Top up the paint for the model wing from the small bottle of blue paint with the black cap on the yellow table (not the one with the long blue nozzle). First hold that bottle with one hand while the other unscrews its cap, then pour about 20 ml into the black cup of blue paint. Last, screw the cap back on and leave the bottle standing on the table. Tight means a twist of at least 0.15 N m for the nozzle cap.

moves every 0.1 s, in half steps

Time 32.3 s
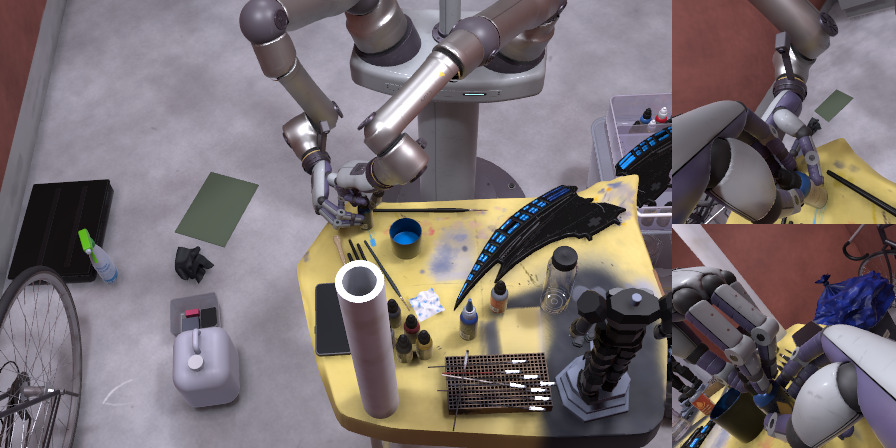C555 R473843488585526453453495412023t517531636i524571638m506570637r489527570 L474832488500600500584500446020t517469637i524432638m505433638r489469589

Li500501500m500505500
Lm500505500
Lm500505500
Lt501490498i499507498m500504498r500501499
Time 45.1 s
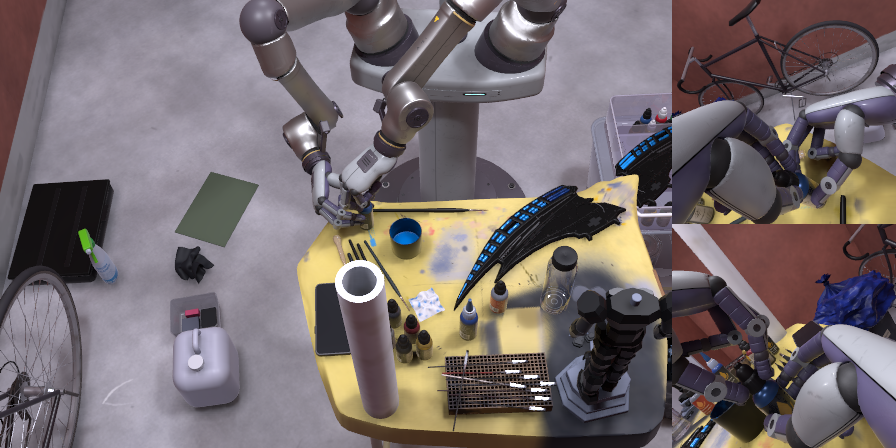C555 R473843488585526453453495412023t516530636i524571638m506570637r489528571 L474832488501600500585499552016t517466637i524435637m506432638r489472570

L500498498500488500500
L500500500500488500500t500490497
L500500500500486502500
L500500502500484502500
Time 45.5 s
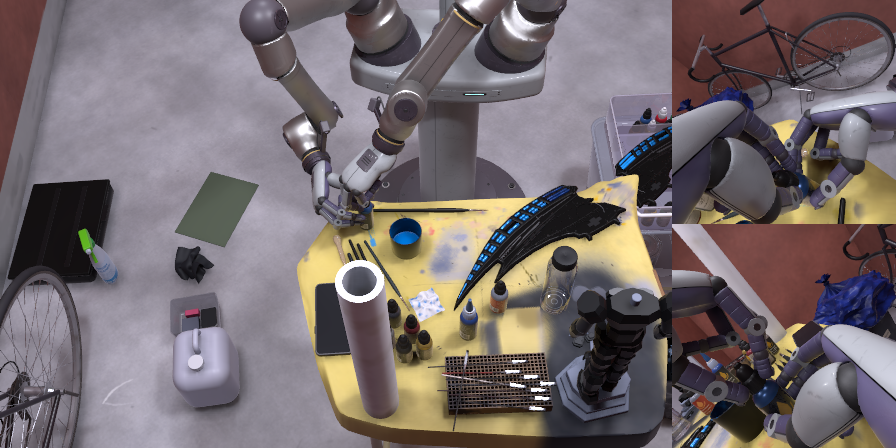C555 R474843488585526453453495412023t516530636i524571638m505570637r489528571 L474832488501600500580499560016t516466636i524435638m506432638r489472570

L500500502500476502500t501489497m500507497
L498500500500464502500t501487496i500505498m500508496
L498500498500440500500t502486496i500506498m500509496
L496500498500420500500
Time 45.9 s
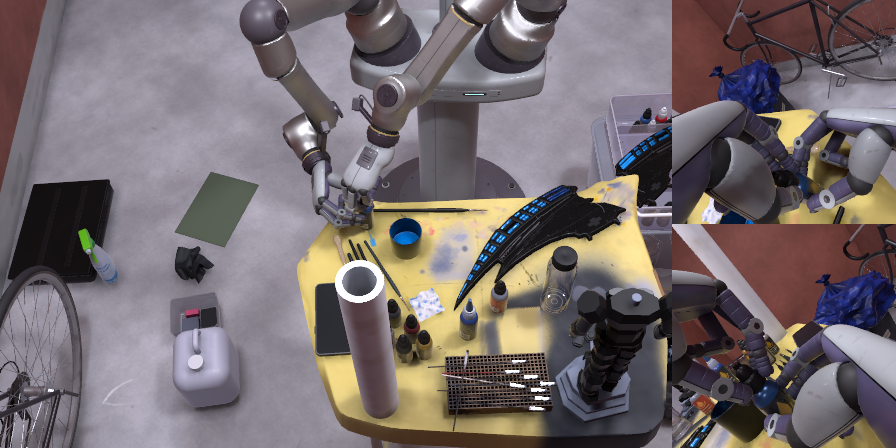C555 R474843488585526453453495412023t516530636i524570638m505570637r489528571 L474832488501600500554499584015t517466636i524435637m505432638r489472570

L497500496500406502500
L499498494500400502500
L499498496500396500500
L500498498500394498500
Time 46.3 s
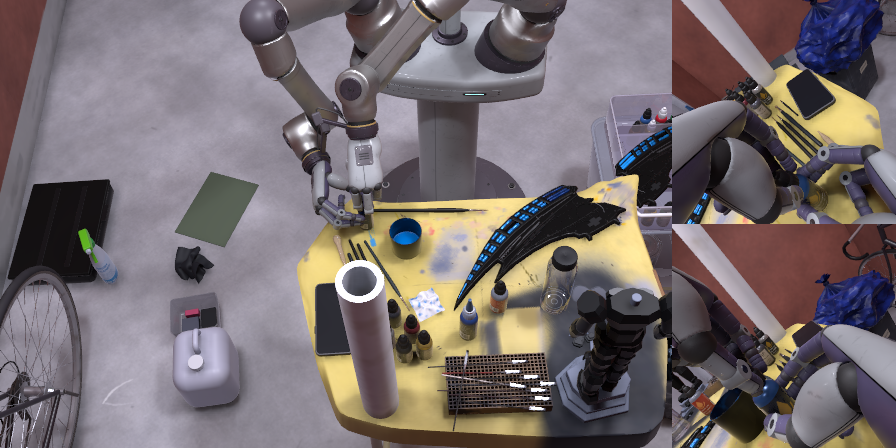C555 R473843488585526453453495412023t516530636i524571638m506570637r489528571 L474832487500600500483500599015t518466636i524435637m506433638r489472570

L500500500500398498500
L500502502500402498500
L500502502500420498500t499485496m500507497
L498502502500438498500
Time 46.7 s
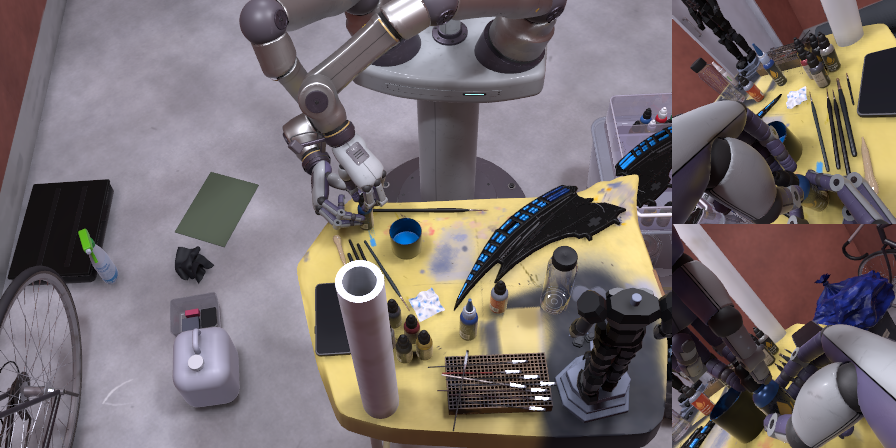C555 R473843488584526453453495412023t516530636i524571638m505570637r489528571 L474831487500600500426500568015t518466637i524435637m505433638r489472570

L500502502500464500500
hold
Lt499488497i500504499m500507497
Lt499491497i500503499m500506497
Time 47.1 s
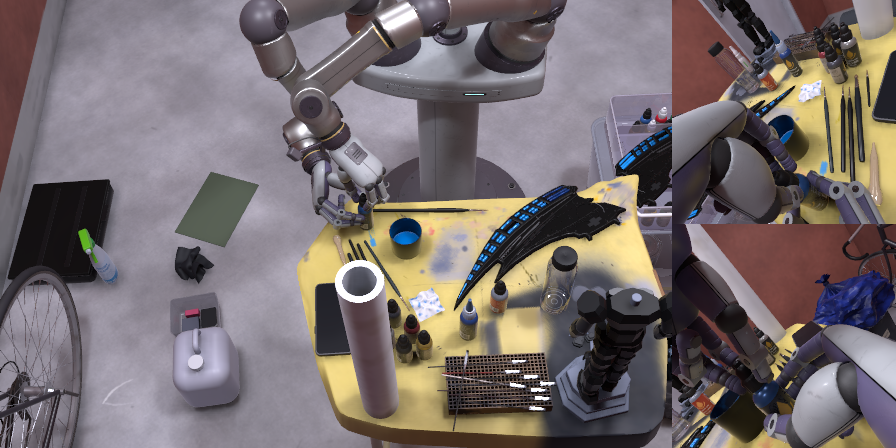C555 R473843488585526453453495412023t516530636i524571638m505570637r489528571 L474832487500600499420500560015t517466637i524434638m505433638r489472570

hold
L500496500
L500490500
L498488500
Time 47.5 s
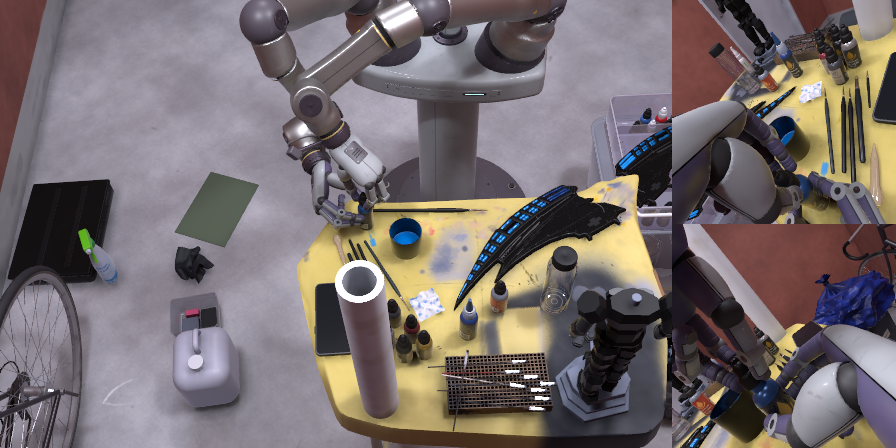C555 R473843488585526453453495412023t516530636i524571638m505570637r489528571 L474830487500600500420500560016t517466636i524434638m506433637r489472570

L498488502
L500490502
L500490500
L500494500
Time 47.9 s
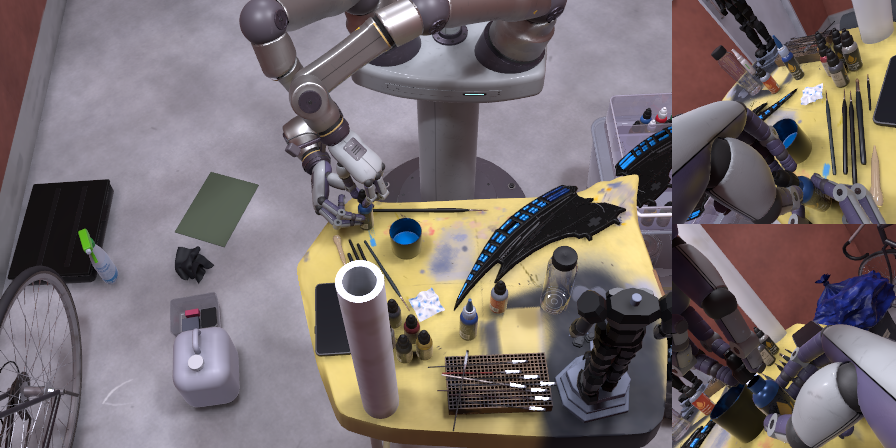C555 R473843488585526453453495412023t516530636i524571638m505570637r489528571 L474828487500600500420500560016t517466636i524434638m506433637r489472570

hold
hold
hold
R500478500 L506474499500502500500
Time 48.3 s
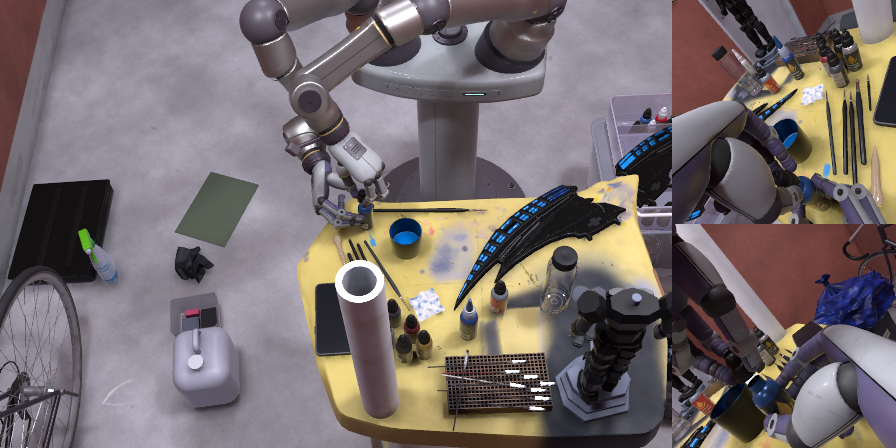C555 R473843488585526453453496412023t516530636i524571638m505570637r489528571 L474828487500600500420500560016t517466636i524434638m506433637r489472570

R500458498500500502500 L514450498500504500500
R503456490497504510500 L539458497500512500500
R504470482496506518500 L563484494500522498500
R507476477497506526500t506538485i498479493m500481492 L584494493500526500500t499489498i500504499
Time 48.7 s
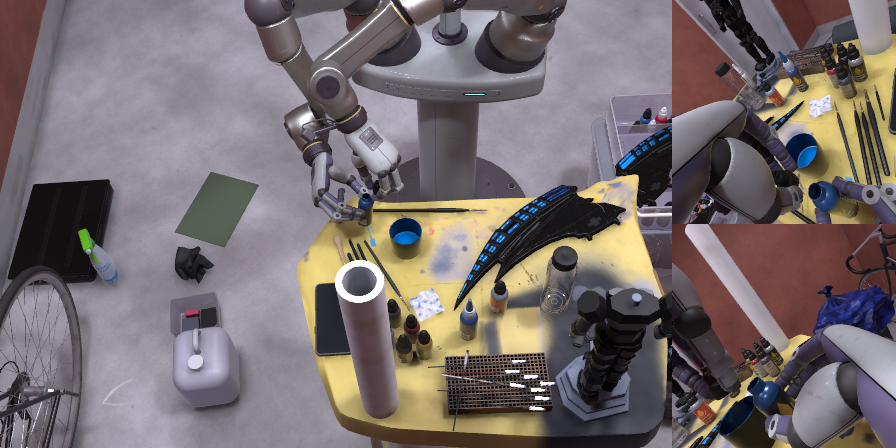C555 R474835486581533450451489413023t515530636i524570638m505570637r489528571 L484820486501600500428501569016t517466636i524434637m505433637r489472570

R506480470496510532500 L590498493500530500500t499488496i500505498m500507497
R510480467494512533500 L600498493500532500500t499486496m500508497
R511482465494510533500 L600502493502534500500i500506498
R511484465495510536500t505538484i498477491m500480490 L599502495502532500500
